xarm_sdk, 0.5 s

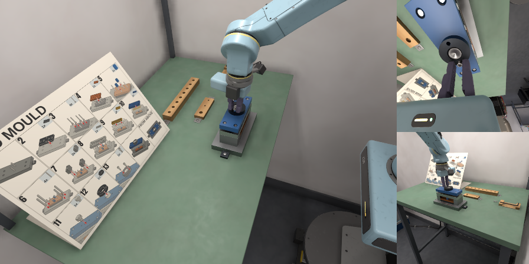R 579 59 124, 1 0 -100, -99 17 -1, 14. Camera 440 576 570, 33 -62 -71, -91 -41 -6
arm.set_servo_cartesian([579.5, 59.0, 124.1, -179.7, -0.1, -99.9])
arm.set_gripper_position(161)

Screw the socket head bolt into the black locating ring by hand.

arm.set_servo_cartesian([581.6, 53.5, 124.1, -179.7, -0.3, -38.9])
